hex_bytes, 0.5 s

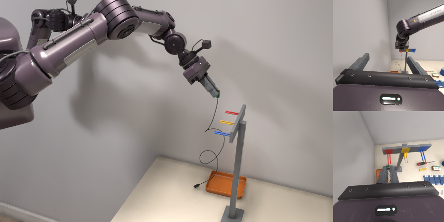R 164 524 1093, 64 73 -25, -37 0 -93, 9. L -198 368 1295, 97 7 -21, -22 17 -96, 110. Camera 987, 0 48 88, 100 0 0

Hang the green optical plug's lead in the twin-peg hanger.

76581F9717F07C2816FFA800800800800800800000
